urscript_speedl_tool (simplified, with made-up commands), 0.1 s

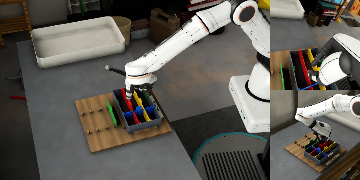R -17 1046 1121, -22 97 8, 36 0 93, 3, tips 22 49 176, 22 85 178, 9 62 105, -14 57 94, -30 55 85. Base. Camera 1175, 0 68 74, 100 0 0

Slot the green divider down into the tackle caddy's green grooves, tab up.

speedl(in_tool([0.052, -0.026, 0.013, 0.32, -0.03, -1.32]), a=5)
rq_move(248)
set_thumb([0.000, 0.000, 0.000])
set_index([0.000, 0.000, 0.000])
set_middle([0.000, 0.000, 0.000])
set_ring([0.000, 0.000, 0.000])
set_little([0.000, 0.000, 0.000])
set_base([0.000, 0.000, 0.00])
